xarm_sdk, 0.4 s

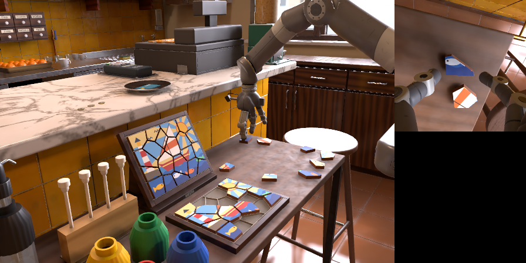R 703 -115 44, 0 0 -100, 19 -98 0, 64, tips 0 -45 176, 30 124 157, 0 43 178, -30 124 157. Base. Camera -15 1039 517, 62 -71 -33, -76 -65 -3
arm.set_servo_cartesian([703.4, -115.2, 43.8, 179.7, -0.2, 11.0])
arm.set_gripper_position(360)
arm.move_thumb(0.0, -45.0, 175.8)
arm.move_index(30.3, 124.3, 157.0)
arm.move_middle(0.0, 42.8, 177.9)
arm.move_ring(-30.3, 124.3, 156.9)
base.move(0.0, 0.0, 0.0)

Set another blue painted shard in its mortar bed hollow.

arm.set_servo_cartesian([703.2, -113.9, 27.2, 179.8, -0.2, 11.0])
arm.set_gripper_position(354)
arm.move_thumb(0.0, -43.2, 175.8)
arm.move_index(30.3, 124.4, 156.9)
arm.move_middle(0.0, 41.0, 177.9)
arm.move_ring(-30.3, 124.5, 156.7)
